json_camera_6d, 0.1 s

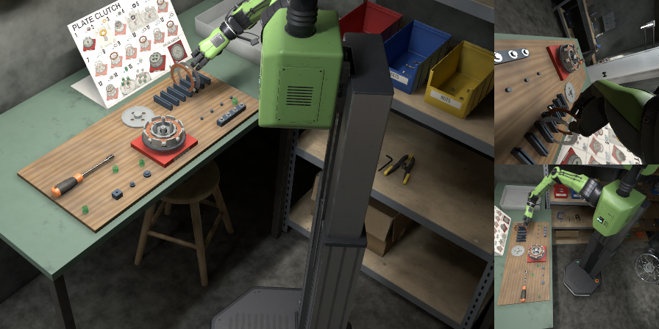R -158 -334 2272, -55 39 74, -54 51 -67, 14, tips 15 32 125, 23 61 126, 6 61 125, -10 40 66. Base. Camera 2317, 4 -73 -69
{"arm": {"position": [-0.158, -0.334, 2.272], "rotation": [0.645, 0.761, 0.070, -0.535, 0.515, -0.670], "gripper": 0.014, "thumb": [0.015, 0.032, 0.125], "index": [0.023, 0.061, 0.126], "middle": [0.006, 0.061, 0.125], "ring": [-0.010, 0.040, 0.066]}, "base": [0.000, 0.000, 0.000]}

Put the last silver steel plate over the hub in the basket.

{"arm": {"position": [-0.160, -0.333, 2.274], "rotation": [0.637, 0.769, 0.056, -0.558, 0.510, -0.654], "gripper": 0.014, "thumb": [0.015, 0.032, 0.125], "index": [0.024, 0.062, 0.126], "middle": [0.006, 0.061, 0.126], "ring": [-0.010, 0.040, 0.066]}, "base": [0.000, 0.000, 0.000]}
